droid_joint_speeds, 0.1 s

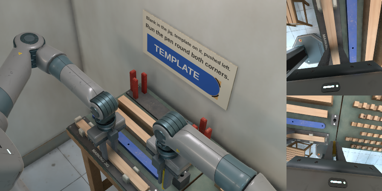R joints 94 26 -88 119 -84 91 -86, 480 -59 936, -2 1 -100, -1 -100 -1, 12. L joints 91 46 -103 130 82 -81 -5, 459 201 829, 0 1 -100, 100 0 0, 33. Torso joints 638. Base. Camera 86 -416 1861, 46 52 -72, 75 -66 -1

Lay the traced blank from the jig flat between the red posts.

[0.00, 0.00, 0.00, 0.00, 0.00, 0.00, 0.00, 1.00, 0.15, 0.02, 0.10, 0.03, 0.21, -0.09, -0.02, 1.00, 0.000, 0.000, 0.000, 0.00]
